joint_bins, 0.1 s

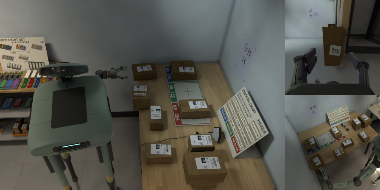R joints -5 55 52 48 50 65 0, 826 -414 36, -11 -99 0, 0 0 -100, 93. Torso joints 586. Base. Camera -934 -173 1438, 71 -16 -69, -22 -97 -1

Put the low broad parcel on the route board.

134 130 127 123 127 126 130 199 128 128 128 128
